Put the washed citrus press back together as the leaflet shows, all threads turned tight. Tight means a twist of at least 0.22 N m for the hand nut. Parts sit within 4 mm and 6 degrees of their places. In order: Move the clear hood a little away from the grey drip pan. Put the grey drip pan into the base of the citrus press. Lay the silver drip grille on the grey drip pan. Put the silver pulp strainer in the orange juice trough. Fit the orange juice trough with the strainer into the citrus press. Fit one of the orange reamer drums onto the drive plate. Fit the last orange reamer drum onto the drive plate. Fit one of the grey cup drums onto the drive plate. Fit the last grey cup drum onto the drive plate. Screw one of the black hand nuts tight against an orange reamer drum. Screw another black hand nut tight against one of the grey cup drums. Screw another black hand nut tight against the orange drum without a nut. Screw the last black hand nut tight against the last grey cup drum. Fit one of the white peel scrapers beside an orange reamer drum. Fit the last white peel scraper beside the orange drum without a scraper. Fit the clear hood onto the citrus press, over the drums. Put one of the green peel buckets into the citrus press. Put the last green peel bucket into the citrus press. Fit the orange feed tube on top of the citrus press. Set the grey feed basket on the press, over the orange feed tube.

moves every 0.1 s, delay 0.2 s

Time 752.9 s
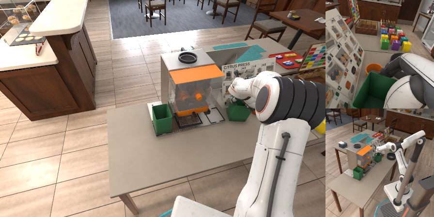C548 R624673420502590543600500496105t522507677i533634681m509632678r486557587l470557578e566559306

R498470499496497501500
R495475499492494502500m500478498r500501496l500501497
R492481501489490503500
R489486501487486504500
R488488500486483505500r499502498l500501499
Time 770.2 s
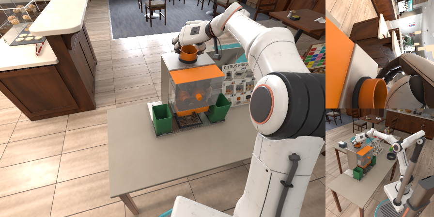C548 R534600440513579560403497525080t520515676i534616678m509616678r485561579l469559572e552546293

R500501501496500499500
R500501500
hold
hold
R501499499500501500500t501517499i499491500m500491499
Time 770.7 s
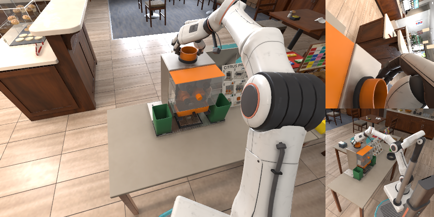C548 R533601441514582555403500525080t520515676i534616678m509616678r485561579l469559572e552549298

Rt500501500i500499500m500499500
Rt500499500i500501500m500501500
Rt500499500i500502500m500502500
Rt500499500i500502500m500502500
Rt500498500i500503500m500503500
Rt501493500i500508500m500508500r500498505l501498504
R500496498t501492500i500508500m500508500l500498504
R501486497t501495500r500498510l501497508
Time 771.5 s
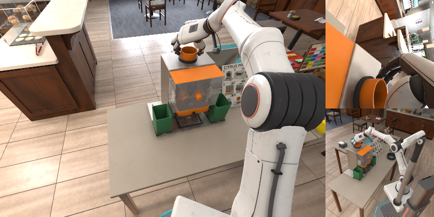C548 R534601441515582555403500526087t520511677i534620678m509620678r485561579l469559572e551549298

R501475496r500498507l500499505
R502469495r500500505l501500505
R501471496r500500503l501500502
R501476497r500500503l501500502
R501483498l500500502
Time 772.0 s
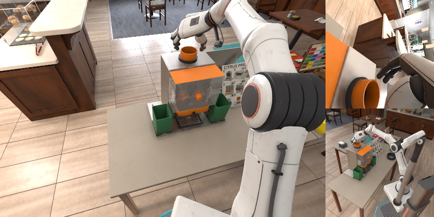C548 R534591440515582555403500526101t521505676i534627678m509627678r486558590l469557581e552549298

R501490499r500499502l500500502
hold
Rl501499501
Rl501499501
Ri500501500
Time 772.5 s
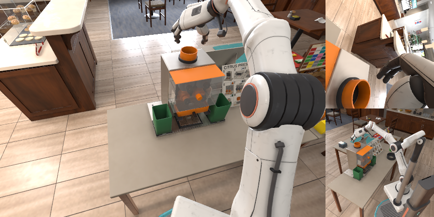C548 R534585440515582555403500526101t521505676i534627678m509627678r486557593l470556584e552550299

Rt500493500i500510497m500504499r500500502
Rt500476497i498524492m500521494r499504520l501499509
Rt500456486i497545479m498534487r495537556l498510542
Rt502454478i496541477m497543479r494593559l491559563
Rt501468479m497537478r494622526l482611533
Rt498483484i499516487r500593494l488608493
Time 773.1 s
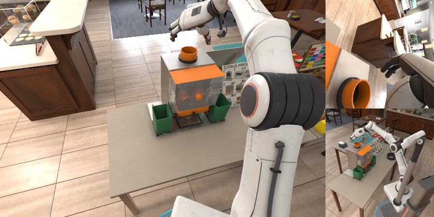C548 R534585440515582555403500526136t522464666i531669660m507661666r481591650l468566629e552550299

R501498498t498491490m500512491r503542484l492567468
Rm500504496r503511493l502521482
R503499498500501501500l501508490
R513504496498506505500
R526509493495513510500
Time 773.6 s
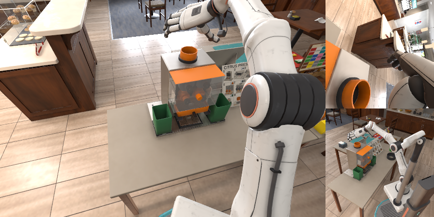C548 R534585440514583555403499526136t521447649i530685647m506685648r482685643l456677619e552550299

R539513490494519514500
R545516489493522517500
R551520487492525519500
R556523486492527520500
R558525484493528520500
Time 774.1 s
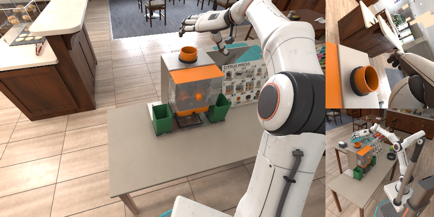C548 R554594434507592539422480560136t521447649i530685647m506685648r482686643l455680615e558545291

R559526484493528519500
R559528483494527519500
R559529484494526518500
R559529484495526516500
R558530483495525515500
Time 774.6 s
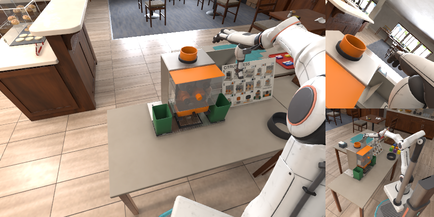C548 R585610426487595528474470592136t521447649i530685647m506685648r482686643l455680615e566543285

R557531482496524515500
R557532483497523514500
R557533483497522512500
R556534483497522511500
R555534483497521511500
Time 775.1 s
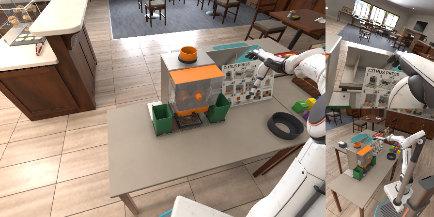C548 R616627417472591530526477594136t521447649i530685647m506685648r482686643l455680615e575545284

R554534484498519510500
R554535484499517508500
R554536484499517507500
R554536484499516507500
R552536484499515506500
